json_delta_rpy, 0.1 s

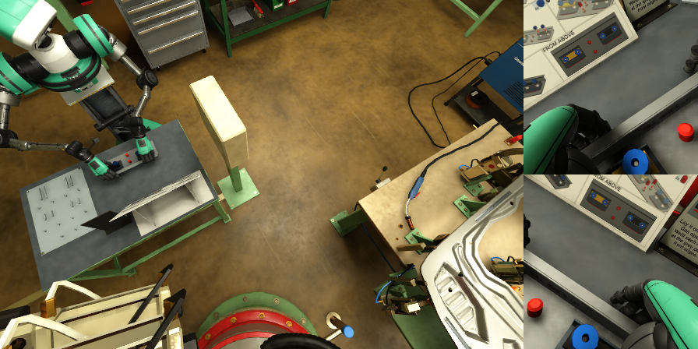R 506 -151 159, -2 22 -98, 100 -5 -3, 70, tips 15 3 125, 21 104 125, 4 72 126, -12 72 122, -27 82 109. L 533 27 160, -8 -19 -98, -96 26 3, 58, tips 15 -6 124, 21 -85 125, 4 -74 125, -12 -75 122, -27 -87 110. Base. Camera 1393 180 1415, -26 23 -94, 63 78 2

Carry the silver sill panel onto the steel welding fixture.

{"right": {"grip": 0.54, "thumb": {"thumb_x": 1.0, "thumb_y": 11.8, "thumb_z": -1.0}, "index": {"index_x": 0.0, "index_y": -6.0, "index_z": 1.0}, "middle": {"middle_x": 0.0, "middle_y": -2.8, "middle_z": -0.8}}, "left": {"grip": 0.41, "thumb": {"thumb_x": 1.0, "thumb_y": -9.8, "thumb_z": -3.0}, "index": {"index_x": 0.0, "index_y": 6.1, "index_z": -1.0}, "middle": {"middle_x": 0.0, "middle_y": 3.8, "middle_z": -1.2}, "ring": {"ring_x": 0.0, "ring_y": 2.0, "ring_z": -1.0}, "little": {"little_x": -0.2, "little_y": 1.3, "little_z": 0.5}}}
